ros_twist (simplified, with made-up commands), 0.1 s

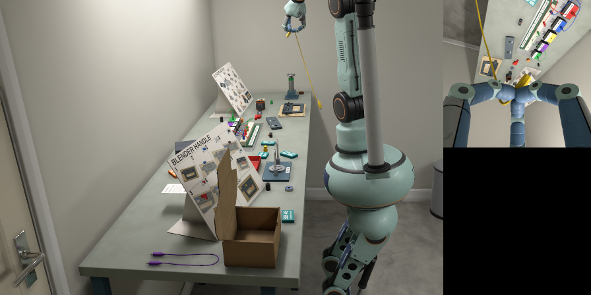R 239 -376 1397, 26 -38 -89, 95 -6 30, 1, tips 0 -11 133, 5 2 130, -8 5 134. Base. Camera 93 1705 1629, 22 -91 -34, -97 -21 -9

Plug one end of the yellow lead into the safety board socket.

twist: {linear: {x: 0.000, y: 0.000, z: 0.000}, angular: {x: 0.00, y: 0.00, z: 0.00}}
gripper: {position: 0.000}
thumb: {thumb_x: 0.000, thumb_y: 0.000, thumb_z: 0.000}
index: {index_x: 0.000, index_y: 0.000, index_z: 0.000}
middle: {middle_x: 0.000, middle_y: 0.000, middle_z: 0.000}
cmd_vel: {linear: {x: 0.020, y: -0.113}, angular: {z: 0.01}}
